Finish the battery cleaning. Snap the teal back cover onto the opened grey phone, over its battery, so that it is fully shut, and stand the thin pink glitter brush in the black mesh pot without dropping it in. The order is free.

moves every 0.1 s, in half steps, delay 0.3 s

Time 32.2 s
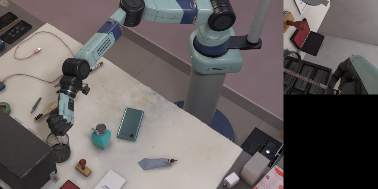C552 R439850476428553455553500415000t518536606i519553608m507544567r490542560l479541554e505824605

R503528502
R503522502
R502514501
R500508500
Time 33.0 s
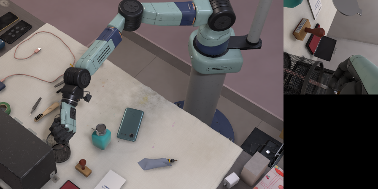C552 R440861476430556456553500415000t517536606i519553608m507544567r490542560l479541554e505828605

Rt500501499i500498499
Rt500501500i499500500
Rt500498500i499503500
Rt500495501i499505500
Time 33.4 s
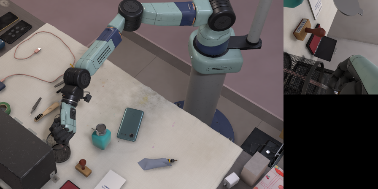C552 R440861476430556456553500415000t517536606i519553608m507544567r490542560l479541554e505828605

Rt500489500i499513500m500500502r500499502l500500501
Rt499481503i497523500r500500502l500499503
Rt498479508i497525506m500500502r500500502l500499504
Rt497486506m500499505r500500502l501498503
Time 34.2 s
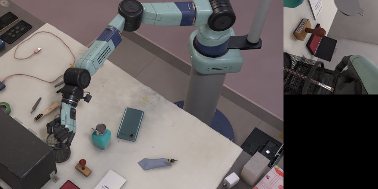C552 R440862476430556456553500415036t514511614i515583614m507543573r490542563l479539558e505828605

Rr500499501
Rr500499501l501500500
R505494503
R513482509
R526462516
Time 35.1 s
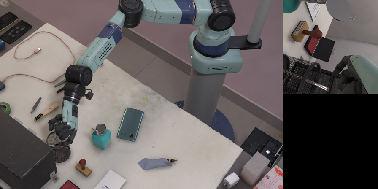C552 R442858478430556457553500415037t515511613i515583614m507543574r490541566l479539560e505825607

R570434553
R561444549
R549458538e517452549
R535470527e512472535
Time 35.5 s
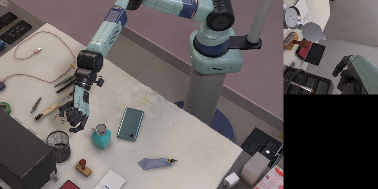C552 R454844487429556456553500415037t515511613i515583614m507543574r490541566l479539560e507807621

Re506490519
hold
R502498501
hold
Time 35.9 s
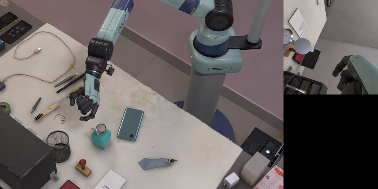C552 R461838492430556457553500415037t515511613i515583614m507543574r490541566l479539560e510800628

hold
hold
hold
hold
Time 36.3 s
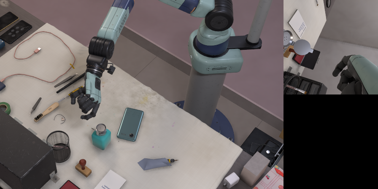C552 R461838492430556456553500415037t515511613i515583614m507543574r490541566l479539560e510800628

hold
hold
hold
hold
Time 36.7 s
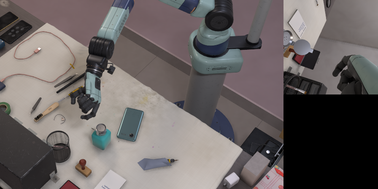C552 R461838492430556456553500415037t515511613i515583614m507543574r490541566l479539560e510800628

done
